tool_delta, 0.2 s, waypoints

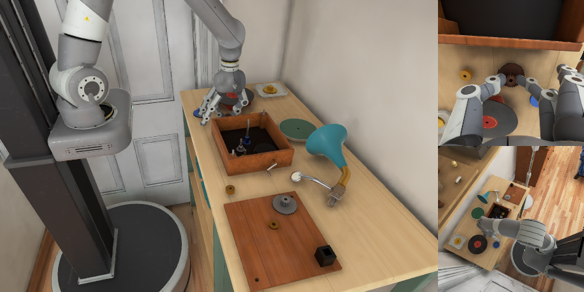R 38 520 851, 0 100 0, -97 0 -24, 18, tips 0 -22 176, 30 100 175, 0 19 178, -30 98 176. Base. Camera 550, 0 62 78, 100 -1 0

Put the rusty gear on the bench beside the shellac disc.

R500500499500501500509t500495499i500500500m500505499r500500500 B500500500
